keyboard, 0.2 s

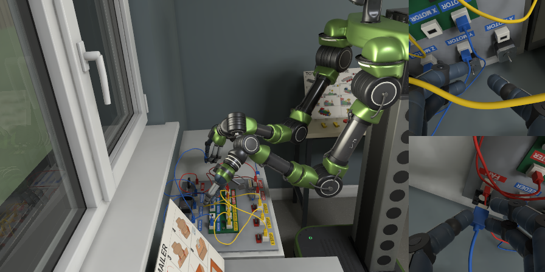R -40 725 1285, -44 89 6, 35 23 -91, 14, tips 0 -12 145, 12 23 147, -12 14 145. L -41 735 996, -54 84 -5, -35 -28 -89, 23, tips 0 20 145, 12 -19 146, -12 -20 147. Base. Camera 877, -3 44 90, 100 8 0

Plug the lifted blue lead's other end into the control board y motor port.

R> d6 f4 s55 i1 j2 x13 L> d39 r24 s33 i5 q3 j3
